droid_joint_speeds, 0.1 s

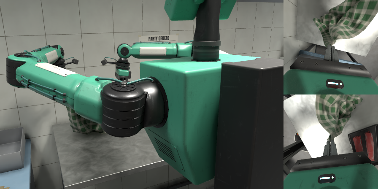R joints 100 17 -92 85 101 -83 -8, 624 16 256, 4 16 -99, 97 -26 0, 2. L joints 101 31 -99 59 109 -88 -63, 758 246 255, 0 -17 -98, -100 1 0, 3. Torso joints 675. Base. Camera -440 480 567, 84 -47 -27, -49 -87 -3

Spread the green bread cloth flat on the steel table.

[-0.03, 0.01, -0.01, 0.03, -0.03, 0.02, 0.02, 0.96, -0.03, 0.00, 0.00, 0.00, -0.01, 0.03, 0.00, 0.96, 0.098, 0.000, 0.000, 0.00]
